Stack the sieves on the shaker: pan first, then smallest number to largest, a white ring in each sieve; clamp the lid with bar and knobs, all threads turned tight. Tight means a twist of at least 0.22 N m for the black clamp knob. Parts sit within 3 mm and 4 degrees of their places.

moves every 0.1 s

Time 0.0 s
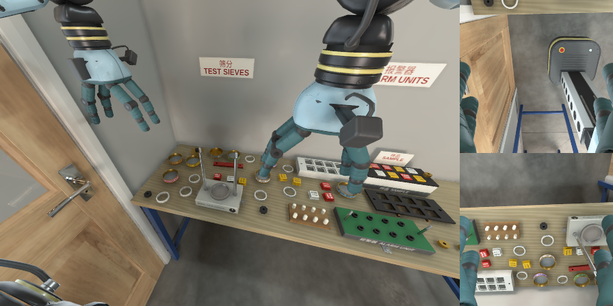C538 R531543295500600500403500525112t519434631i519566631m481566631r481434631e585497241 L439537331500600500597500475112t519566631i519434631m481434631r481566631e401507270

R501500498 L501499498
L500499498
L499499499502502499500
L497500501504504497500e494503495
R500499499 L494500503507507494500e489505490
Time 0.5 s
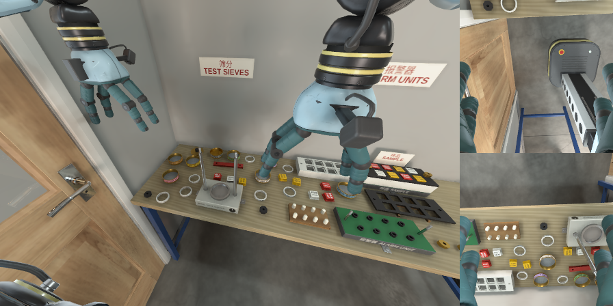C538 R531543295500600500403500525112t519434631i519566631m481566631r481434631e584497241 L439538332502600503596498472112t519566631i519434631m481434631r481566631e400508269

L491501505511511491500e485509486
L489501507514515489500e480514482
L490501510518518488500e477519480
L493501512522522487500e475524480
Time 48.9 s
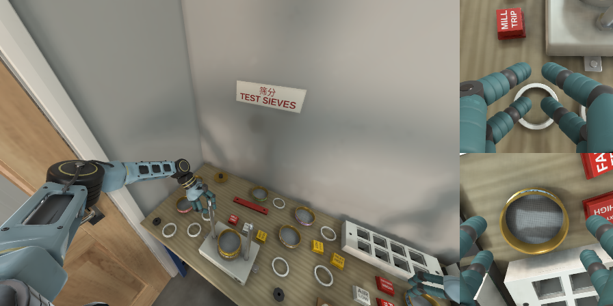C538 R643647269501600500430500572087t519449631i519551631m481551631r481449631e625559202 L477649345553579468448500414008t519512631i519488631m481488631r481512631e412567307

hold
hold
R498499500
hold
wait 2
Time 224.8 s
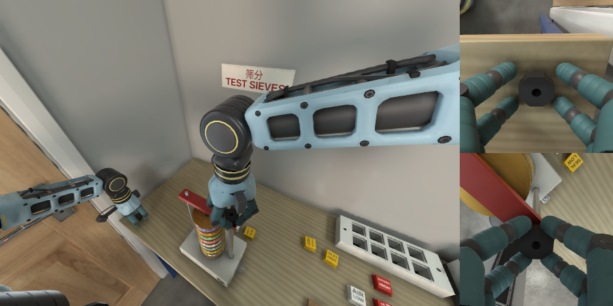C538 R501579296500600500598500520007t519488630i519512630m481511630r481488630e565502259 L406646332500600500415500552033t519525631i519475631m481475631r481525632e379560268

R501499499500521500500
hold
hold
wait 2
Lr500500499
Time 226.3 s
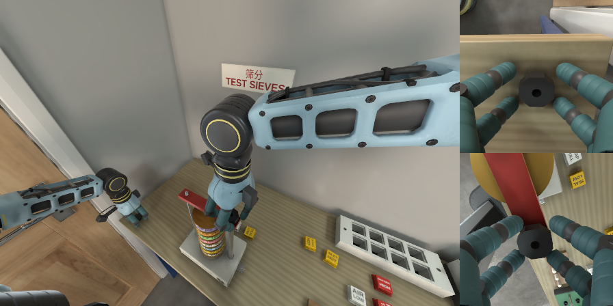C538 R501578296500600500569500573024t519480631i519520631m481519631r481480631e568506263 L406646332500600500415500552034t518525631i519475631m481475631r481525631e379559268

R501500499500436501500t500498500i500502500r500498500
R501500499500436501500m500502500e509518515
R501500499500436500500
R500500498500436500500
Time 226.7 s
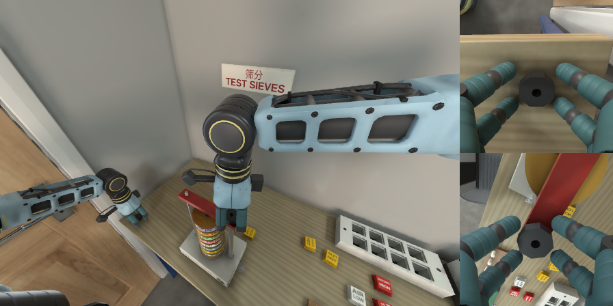C538 R501579296500600500496500600026t519479630i519521631m481522631r481478631e572513269 L406646332500600500415500552034t518525631i519475631m481475631r481525631e379560268

R500499498500436500500e504518513
R500499499500436500500
R501500499500436500500
R501500499500436500500e502517510
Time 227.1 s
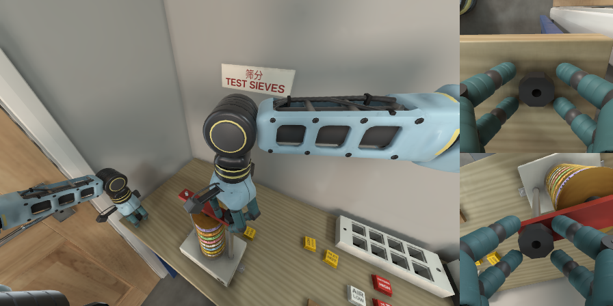C538 R501579296500600500426500567026t519479630i519521631m481522631r481478631e574520273 L406646332500600500415500552034t518525631i519475631m481475631r481525631e379560268

R501500499500437500500
R501500499500437500500
R500500498500436500500e500515508
R501500499500436500500 Lt500501501
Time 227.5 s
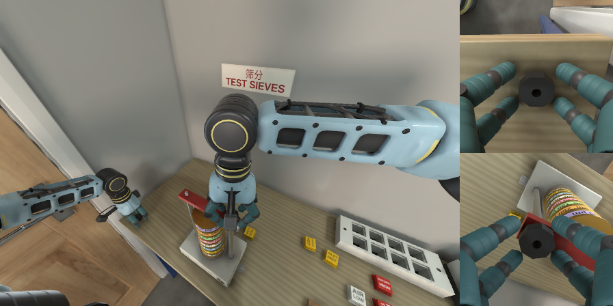C538 R501578296499600499400499494026t519479630i519521631m481522631r481478631e575526276 L406646332500600500415500552034t518525631i519475631m481475631r481525631e379560268

R500500498500436500500
R500499499500436500500e498514507
R501500499500436499500
R501500499500436500500
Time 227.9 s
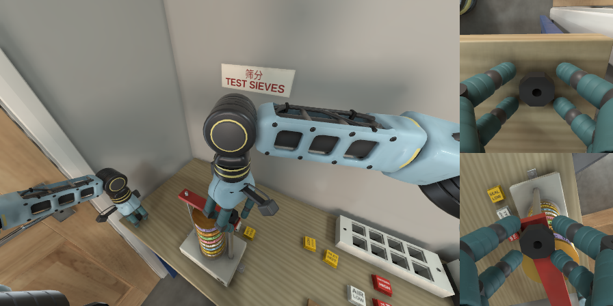C538 R501579296500600499435500424026t519479630i519521631m481522631r481478631e575531279 L406646332500600500415500552034t518525632i519475631m481475631r481525631e379560268

R501500498500436500500e499512505
R501500498500436500500
R500499498501436500500
R500500499501436500500e498511504
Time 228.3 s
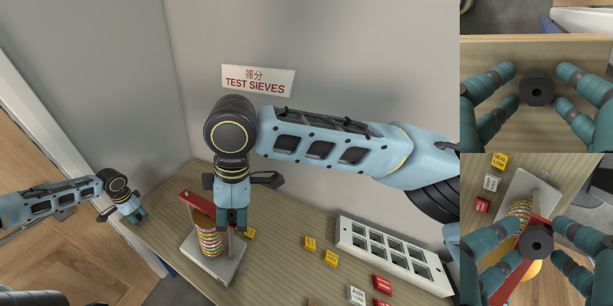C538 R501579296500600500508500400026t519479630i519521631m481522631r481478631e575536281 L406646332500600500415500552034t518525632i519475631m481475631r481525631e379559268

R500500499500436500500
R501500499500436500500
R501499499500440500500e498510503 Lt501501499
R501499499500458500500
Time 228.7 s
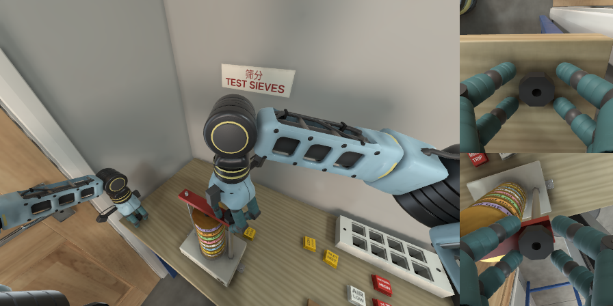C538 R501579296501600500575500434026t519479630i519521631m481522631r481478631e574540282 L406646332500600500415500552034t519525631i519475631m481475631r481525631e379559268

R500500498500479500500
R500500498 Lt500501500
Li500501500m500501500
Lt499496500i500506499m500506499r500494499
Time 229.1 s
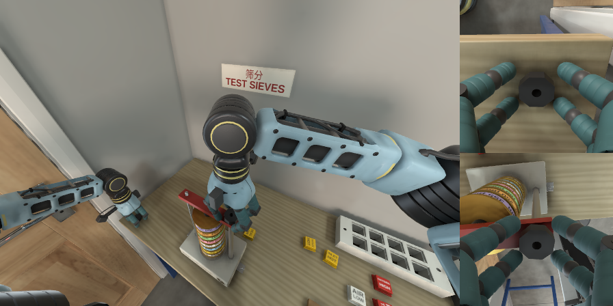C538 R501579296501600500582500442026t519479630i519521631m481522631r481478631e574540282 L406646332500600500415500552035t519526631i519475631m481475631r481525631e379559268

Rt500504500i500496500m500496500r500505500 Li500507499
Lm500506499r500494499
Ri500496500m500496500r500505500 Lt500502501i500497501m500496501r500504501
Rt500503500i500496500m500496500r500505500 Li500495501m500495501
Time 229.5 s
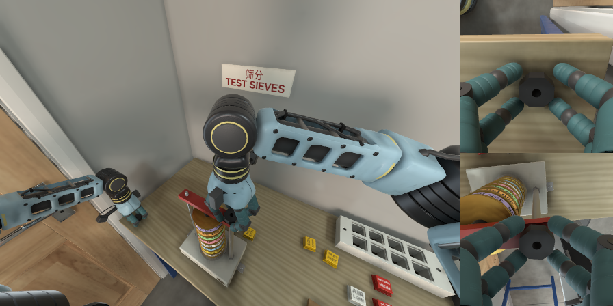C538 R501579296501600500582500442019t519483630i519517631m481518631r481483631e574540282 L406646332500600500415500552028t518523631i519479631m481479630r481521630e379560268

Rt500503500i500496500m500496500 Lt500504501
Rt500504500i500496500m500496500
Rt500503499i500494498m500494498r500507497 Lt500503500
Rt500509496i500484493m500484493r500518492
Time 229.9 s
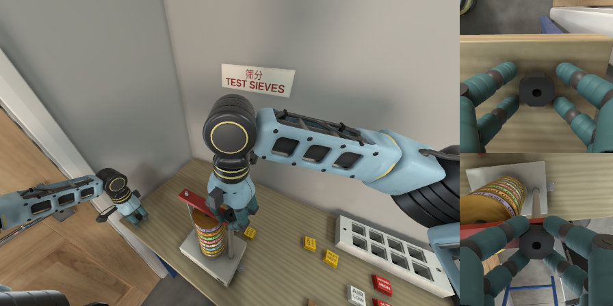C538 R501579296501600500582500442011t519487630i519513630m481514630r481486631e574540282 L406646332500600500415500552033t519525631i519476631m481475631r481525631e379560268

Rt500513493i500477488m500477488r500525487
Rt500507497i500485493m500486493r500517492 L501499499
R501499499500507500500m500487494
R501499499500527500500t499504499i500488495m500489496r500514494
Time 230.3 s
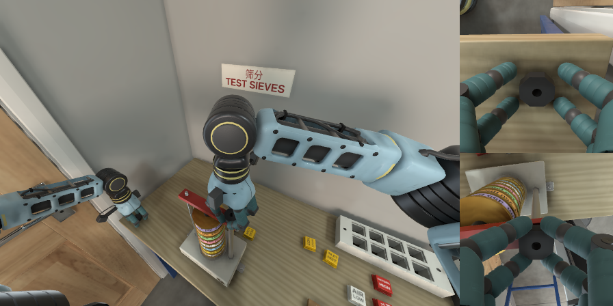C538 R501579296501600500578499438006t519489629i519511630m481511629r481488630e574540282 L406646332500600500415500552035t519526631i519475631m481475631r481525631e379560268

R501499499500547500500 Lt500499500
R501499499501560500500m500488494e501489497
R501499499501564500500t500507497i500486493m500485493r500516492
R501499499500565500500t500508496i500484492m500484492r500518491 Lt500499500
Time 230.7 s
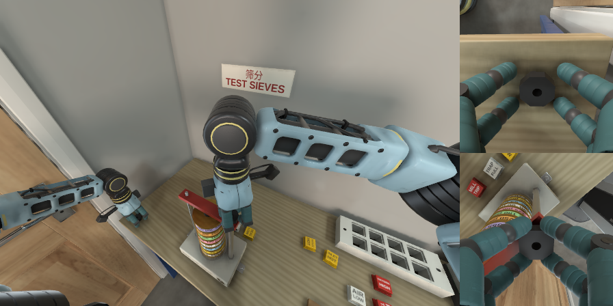C538 R501579296501600500518500402006t519489629i519511630m481512630r481489630e575538281 L406646332500600500415500552034t519526631i519475631m481475631r481525631e379560268

R501499499500565500500m500483492r500519491e500488496
R501499499500565500500i500484492
R501499499500565500500i500483491m500482491r500519490e500485495
R501499499500565500500t500509497i500482491
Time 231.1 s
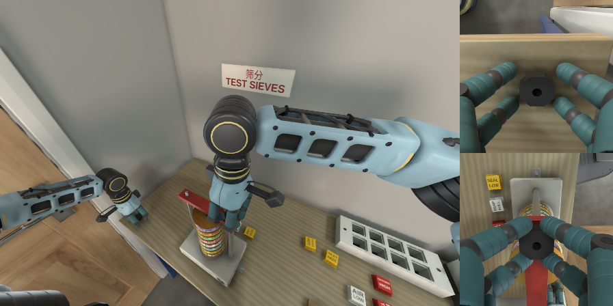C538 R501579296500600499441500419006t519489628i519511629m481511629r481489630e575533280 L406646332500600500415500552033t519525631i519475631m481475631r481525631e379560268

R501499499500565500500r500520490
R501499499500565500500m500482491e499485494
R501499499500565500500t499508496i500483491r500519490
R501499499500565500500t499507497i500484492m500484492r500518491
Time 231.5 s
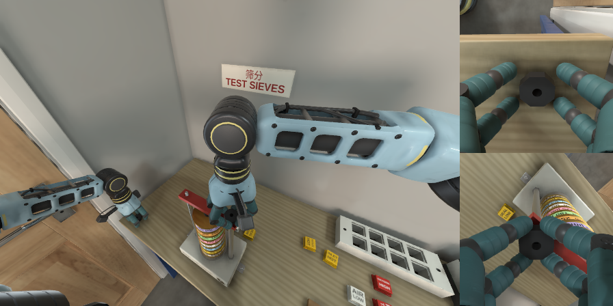C538 R501579296500600499401500486006t519489629i519511629m481511629r481489630e575528278 L406646332500600500415500552033t519525631i519475631m481475631r481525631e379559268

R501499499500565500500i500485493r500517492e498485493
R501499499501565500500
R501499499501565500500e497482491
R501499499500565500500
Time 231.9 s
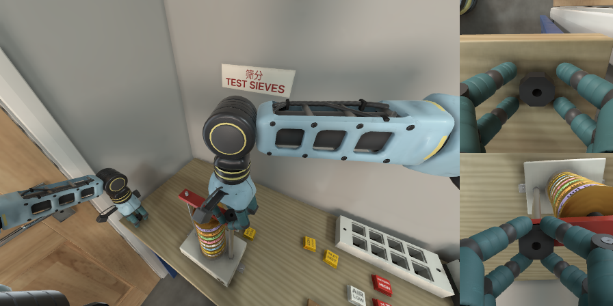C538 R501579296500600500422500562006t519489629i519511629m481511629r481489630e575523275 L406646332500600500415500552033t519525631i519475631m481475631r481525631e379560268

R501499499500565500500m500485493e496482490
R501499499500565500500
R501499499501565500500e494481488
R501499499501565500500
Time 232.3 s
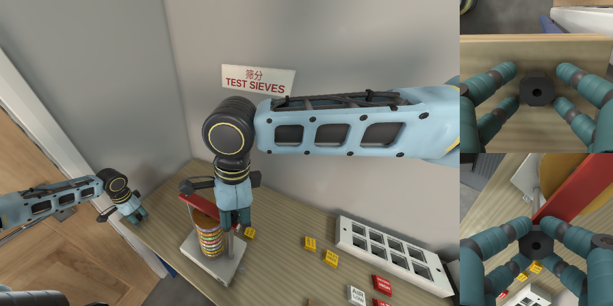C538 R501579296500600500491500600006t519489629i519511629m481511629r481489630e573516271 L406646332500600500415500552033t519525631i519475631m481475631r481525631e379559268

R501499499501565500500e492481487
R501499499500565500500
R501499499500565500500e489481485
R501499499501565500500
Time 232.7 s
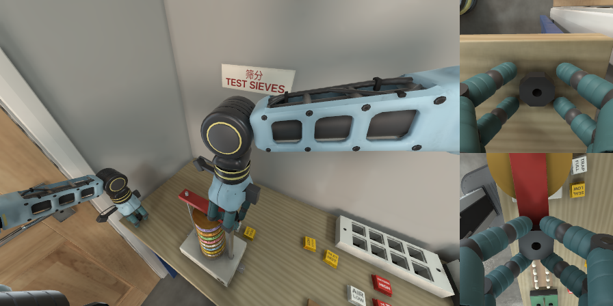C538 R501579296500600500566500575006t519489629i519511629m481511629r481489630e570510267 L406646332500600500415500552033t519525631i519475631m481475631r481525631e379559268

R501499499501565500500
R501499499501564500500e486482484
R501499499500558500500
R501499499500538500500
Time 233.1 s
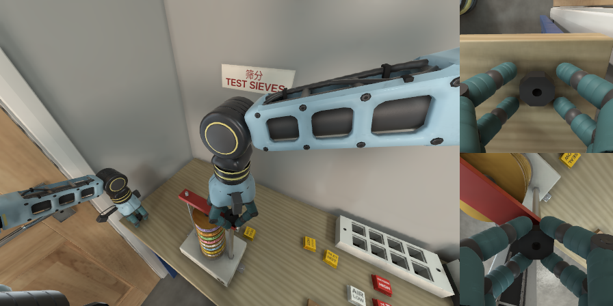C538 R501579296500600500600500510006t519489629i519511629m481511629r481489630e566504261 L406646332500600500415500552033t519525631i519475631m481475631r481525631e379559268

hold
Rt500504498i500490495m500489495r500514493
Rt500503499i500492497m500491496r500512495
Rt500504499i500490496m500489496r500513494
R501499499500499500500t500503499i500493497m500492497r500509496
R501497499500495500500t500501499i500498499m500498499r500502499
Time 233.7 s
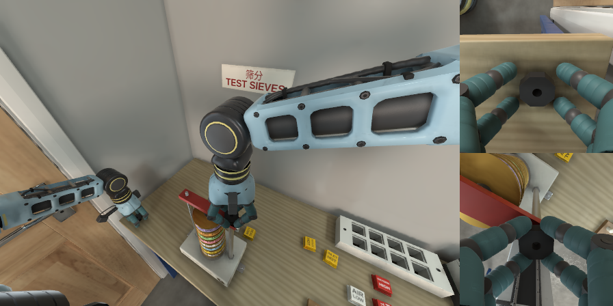C538 R501579296500600500600500502007t519488629i519511630m481512630r481488630e565503260 L406646332500600500415500552033t519525631i519475631m481475631r481525631e379559268

R501495499500486500500t500499500i500501500m500501500r500499500
R500496499500467500500t500496500i500503500m500504500r500497500e505507507
R500497498500450500500t500495500i500504500m500505500r500496500e509512511
R501498498500439500500r500498499
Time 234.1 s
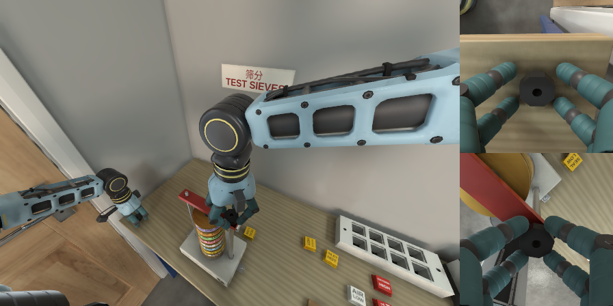C538 R501578296500600500593500536014t519485629i519515630m481515630r481484631e567505262 L406646332500600500415500552033t519525631i519475631m481475631r481525631e379559268

R501499499500436500500t500499500r500499499
R501500499500436500500e510519516
R501500499500436501500t500498501i500503500m500502500r500497500
R501500498500436500500t500497502i500504501m500503501r500496501e508517513
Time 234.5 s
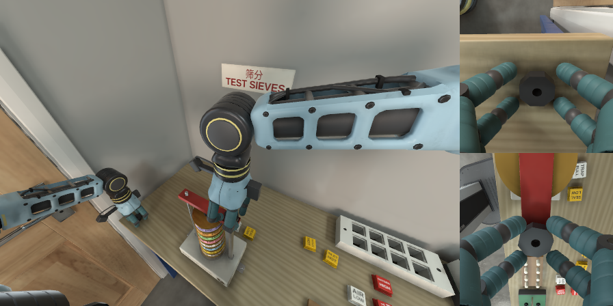C538 R501578296500600500540500592017t519483629i519517630m481518630r481482630e571511268 L406646332500600500415500552033t519525631i519475631m481475631r481525631e379559268

R501500499500436500500t500497501
R501500499500436500500t499497501m500502501e505517512
R501500499500436500500
R501500499500435500500i500501500m500501500
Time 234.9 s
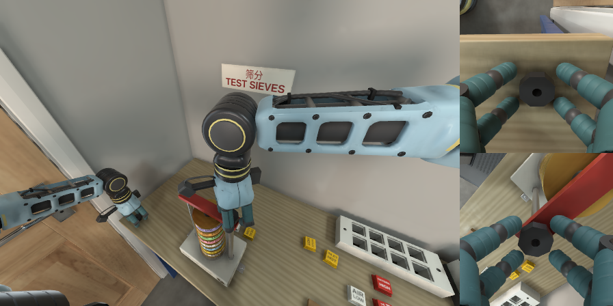C538 R501578296500600500462500592024t518480631i519520631m481520631r481480631e574518272 L406646332500600500415500552033t519525631i519475631m481475631r481525631e379560268

R500500498500435500500t500499500i500501500e502518511
R500500499500436500500m500501500
R500499499500436500500e500515508
R501499498500436500500
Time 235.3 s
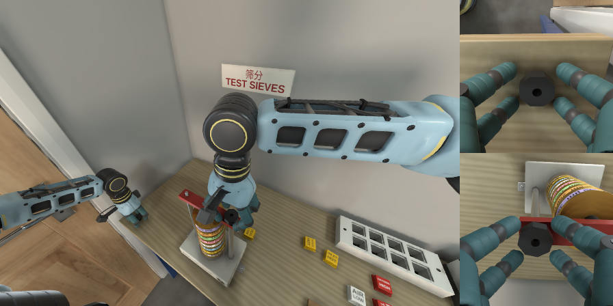C538 R501578296499600500407499537026t518479631i519521631m481521631r481479631e575524276 L406646332500600500415500552033t519525631i519475631m481475631r481525631e379560268

R501499498500436500500
R501500498500436500500e499514507
R501500499500436499500
R500500499500435499500
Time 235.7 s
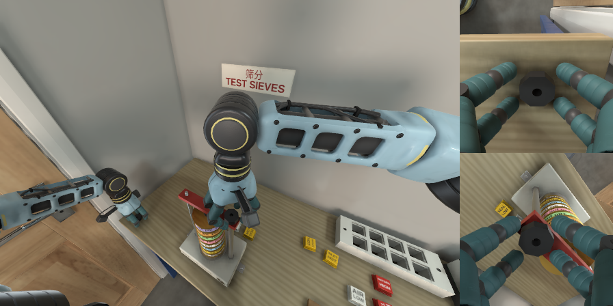C538 R501578296500600500409499459026t518479631i519521631m481521631r481479631e575529278 L406646332500600500415500552033t519525631i519475631m481475631r481525631e379560268

R501500498500435500500e497513506
R501500499500435500500
R501500499500436500500
R500500498500436500500e497512505
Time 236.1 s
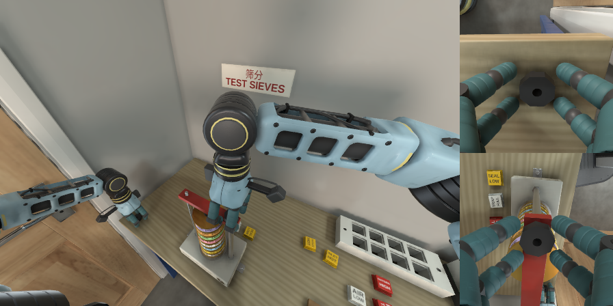C538 R501578296500600499466499406026t518479631i519521631m481521631r481479631e575535280 L406646332500600500415500552033t519525631i519475631m481475631r481525631e379560268

R500499498500436500500
R501499498500436500500
R501500499500436500500e498510503
R501500499500436500500
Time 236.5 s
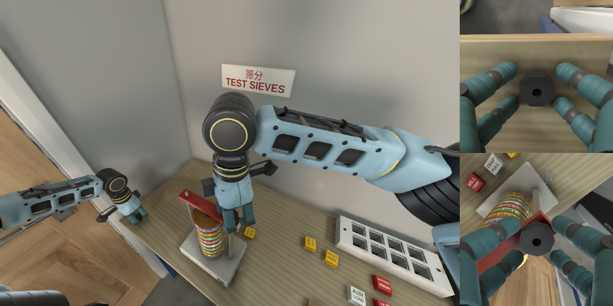C538 R501578296501600499544499410026t518479631i519521631m481521631r481479631e574539282 L406646332500600500415500552033t519525631i519475631m481475631r481525631e379559268

R501500499500442500500
R501502498500462500500
R501503498
R501503498501495501500
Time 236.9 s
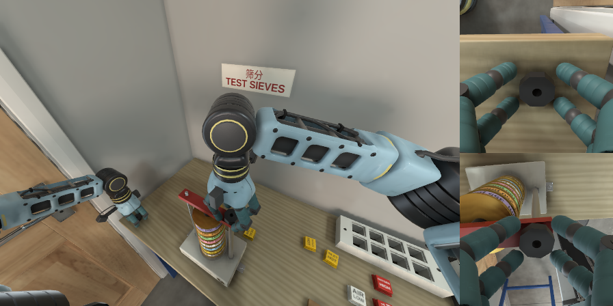C538 R501578296501600500583499445026t518479631i519521631m481521631r481479631e573541282 L406646332500600500415500552033t519525631i519475631m481475631r481525631e379559268

hold
hold
R500499499
hold
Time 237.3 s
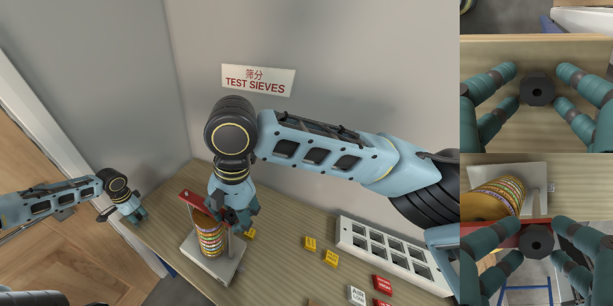C538 R501579296500600500584500446026t518479631i519521631m481521631r481479631e574542282 L406646332500600500415500552033t519525631i519475631m481475631r481525631e379559268

Rt500505500i500495500m500496500r500505500
hold
Rm500496500
Rt500505500i500495500m500496500r500504500
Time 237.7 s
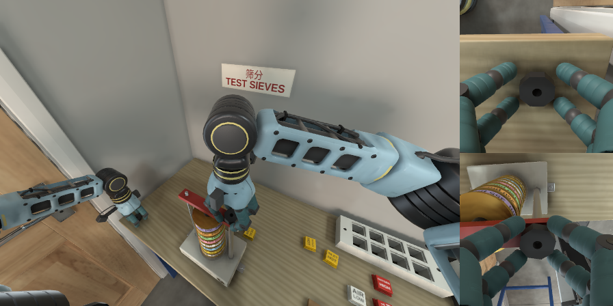C538 R500579296500600500584500445018t518483631i519517631m481518631r481484631e574542282 L406646332500600500415500552033t519525631i519475631m481475631r481525631e379559268

Rm500496500r500503500
Rt500504499i500493498m500494498r500507498
Rt500507497i500485494m500487495r500514494
Rt500504498i500490496m500492497r500510496
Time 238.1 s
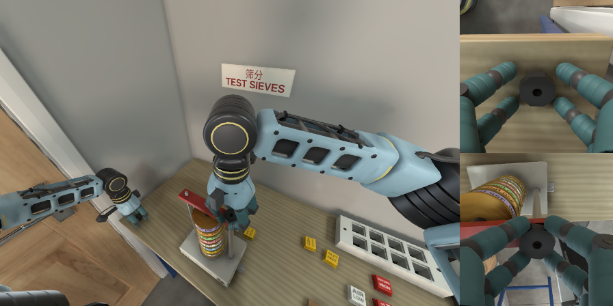C538 R501579296500600500584500445010t518488630i519514631m481513630r481487630e574542282 L406646332500600500415500552033t519525631i519475631m481475631r481525631e379559268

R501500499500507500500r500508496
R501499499500527500500m500495498r500507497e499494499
R501499499500547500500
R501499499500560500500t500503498m500494497r500508497e501488497
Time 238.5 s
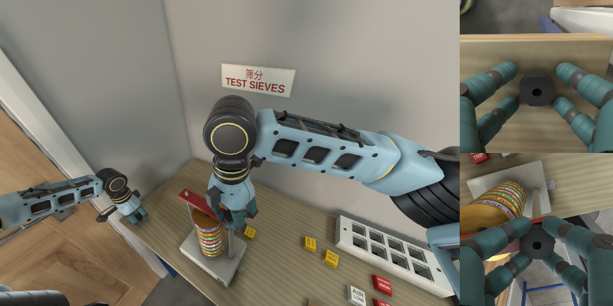C538 R501579296500600500566500425009t519488630i519513630m481512630r481488630e574540282 L406646332500600500415500552033t519525631i519475631m481475631r481525631e379560268

R501499499500564500500t500505498i500489495m500491496r500510496
R501499499500566500500t500506497i500487494m500489495r500512495
R501499499500566500500t500509496i500483492m500485493r500516492e500487496
R501499499500566500500t500509496i500483492m500484493r500517492
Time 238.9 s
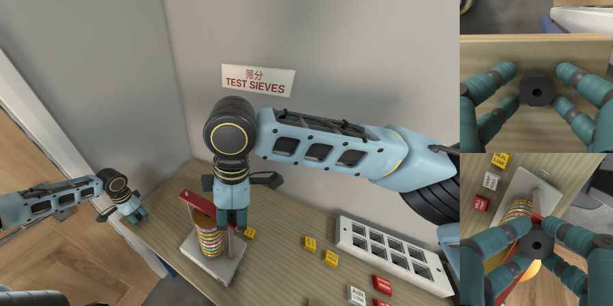C538 R501579296500600500491500400007t519489629i519512630m481512629r481489630e575537281 L406646332500600500415500552033t519525631i519475631m481475631r481525631e379559268

R501499499500565500500t500509496i500482491m500484492r500517491
R500499499500565500500m500483492r500517491e500488496
R500499499500565500500m500484492
R500499499500565500500
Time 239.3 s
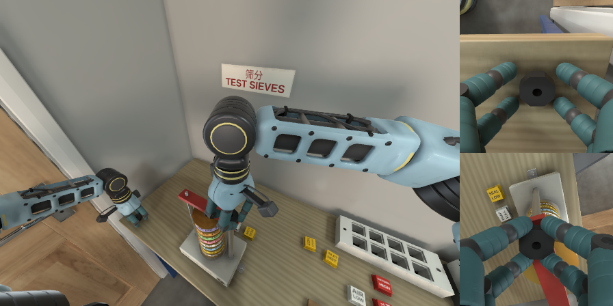C538 R501579296500600499422500438006t519489629i519512630m481511629r481489629e575532279 L406646332500600500415500552033t519525631i519475631m481475631r481525631e379559268

R501499499500565500500e500485494
R501499499500566500500
R501499499501566500500
R501499499501566500500e498484492
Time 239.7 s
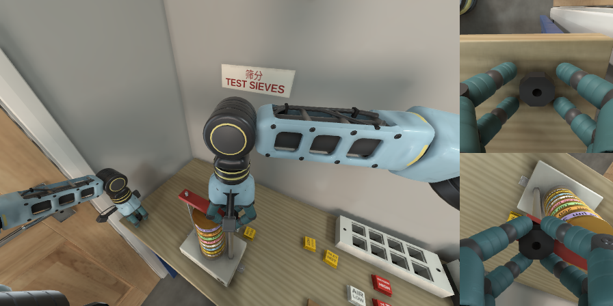C538 R501580296500600500401500514006t519489629i519512630m481511629r481489629e575527277 L406646332500600500415500552033t519525631i519475631m481475631r481525631e379559268

R500499499500565500500
R500499499500565500500t499509496i500482491r500519491e497482491
R501499499500565501500
R501499499501565500500
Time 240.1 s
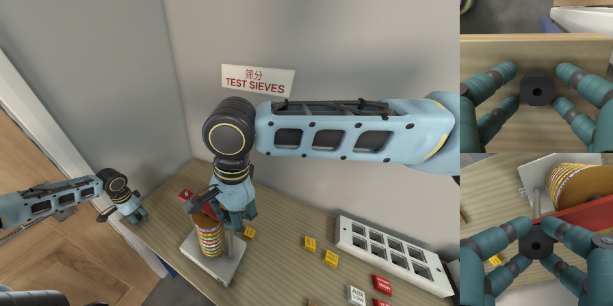C538 R501580296500600500442500582006t519489629i519511630m481511629r481489630e574521274 L406646332500600500415500552033t519525631i519475631m481475631r481525631e379559268

R500499499501565500500e495482489
R500499499500566500500
R501499499500566501500e493480487
R500499499500565500500
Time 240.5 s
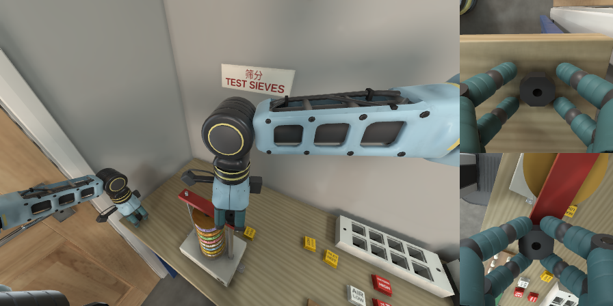C538 R501579296500600500520500598006t519489629i519511629m481511629r481489630e572515270 L406646332500600500415500552033t519525631i519475631m481475631r481525631e379560268

R500499499501565500500
R500499499501565500500e489481485
R501499499501566500500
R501499499500566500500
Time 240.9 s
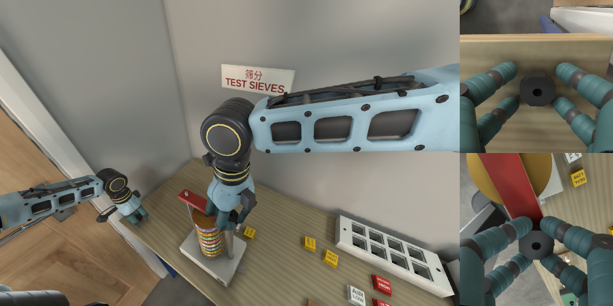C538 R500580296500600500585500553006t519489629i519511629m481511629r481489630e569508265 L406646332500600500415500552033t519525631i519475631m481475631r481525631e379559268

R501499499500559500500e486484485
R501499499500538500500
hold
Rt500508497i501484492m501485493r501518491
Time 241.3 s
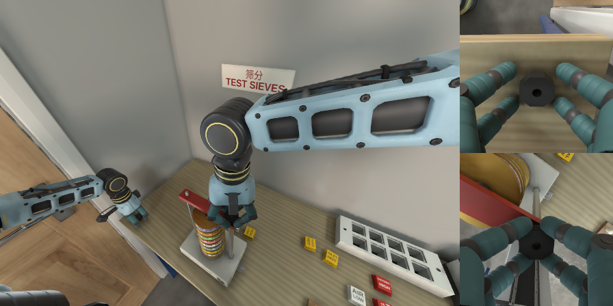C538 R501579296500600500600500502006t519489629i519511629m481511629r481489630e566504261 L406646332500600500415500552033t519525631i519475631m481475631r481525631e379559268

Rt500504498i501489495m501491496r501512494
Rt500505498m501490496
R500498499t500504499i500492497m500493497r500509496
R500496499500495500500t500501499i500498499m500498499r500502499
R500495499500485500500t500499500i500501500m500501500r500499500
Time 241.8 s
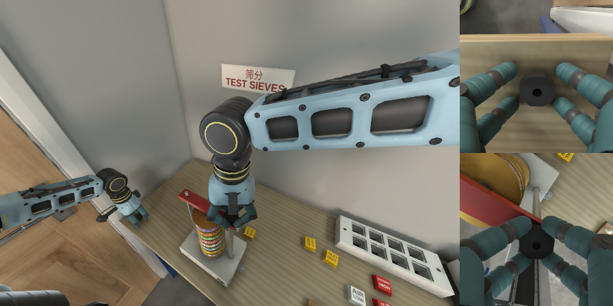C538 R501579296500600500600500506009t519488629i519513630m481512629r481488630e566504261 L406646332500600500415500552033t519525631i519475631m481475631r481525631e379559268

R501495499500466500500t500497500i500503500m500503500r500497500
R501496499500448500500t500495501i500503500m500504500r500496500e510514513
R501498499500438500500t500496500i500502499e511517515
R501500499500434500500t500498500m500503500
